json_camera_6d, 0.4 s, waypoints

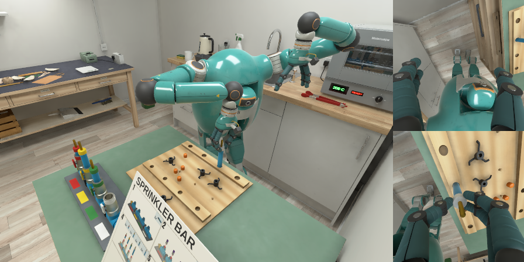R 104 63 857, -10 86 50, -88 16 -45, 16, tips 0 -17 145, 12 16 146, -12 16 146. L 399 -191 882, -2 84 54, -93 18 -31, 126, tips 0 75 145, 12 -74 147, -12 -74 147. Base. Camera 635, 2 -84 -53
{"right": {"position": [0.104, 0.063, 0.857], "rotation": [0.466, 0.483, -0.742, -0.879, 0.157, -0.450], "gripper": 0.016, "thumb": [0.000, -0.017, 0.145], "index": [0.012, 0.016, 0.146], "middle": [-0.012, 0.016, 0.146]}, "left": {"position": [0.399, -0.191, 0.882], "rotation": [0.359, 0.505, -0.785, -0.933, 0.178, -0.312], "gripper": 0.126, "thumb": [0.000, 0.075, 0.145], "index": [0.012, -0.074, 0.147], "middle": [-0.012, -0.074, 0.147]}, "base": [0.000, 0.000, 0.000]}

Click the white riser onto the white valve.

{"right": {"position": [0.096, 0.045, 0.843], "rotation": [0.466, 0.483, -0.742, -0.879, 0.157, -0.450], "gripper": 0.000, "thumb": [0.000, -0.008, 0.141], "index": [0.012, 0.010, 0.144], "middle": [-0.012, 0.008, 0.144]}, "left": {"position": [0.399, -0.191, 0.882], "rotation": [0.359, 0.505, -0.785, -0.933, 0.178, -0.312], "gripper": 0.126, "thumb": [0.000, 0.075, 0.145], "index": [0.012, -0.074, 0.147], "middle": [-0.012, -0.074, 0.147]}, "base": [0.000, 0.000, 0.000]}
